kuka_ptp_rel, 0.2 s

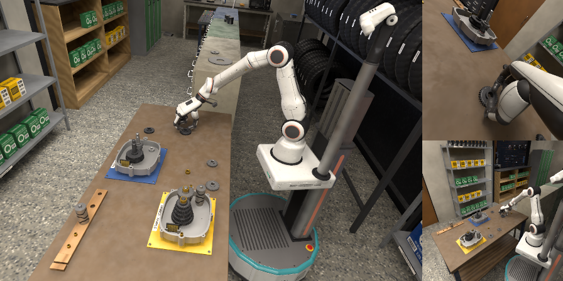R joints 39 20 112 49 41 -107, 579 -253 13, 4 2 -100, 98 20 4, 10, tips 25 43 155, 25 85 157, 9 63 93, -14 59 83, -31 58 75. Torso joints 461. Base. Camera 703 1017 839, -18 -80 -57, -98 15 10

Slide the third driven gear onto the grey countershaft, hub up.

PTP_REL {A1 -0.35, A2 -0.93, A3 -0.34, A4 -1.64, A5 0.52, A6 1.98}
GRIP(0.0)
SET_thumb({thumb_x 0.0, thumb_y 1.1, thumb_z -0.9})
SET_index({index_x -0.1, index_y -1.0, index_z -0.9})
SET_middle({middle_x 0.0, middle_y 0.3, middle_z -1.2})
SET_ring({ring_x 0.2, ring_y 0.7, ring_z -1.7})
SET_little({little_x 0.5, little_y 1.0, little_z -0.8})
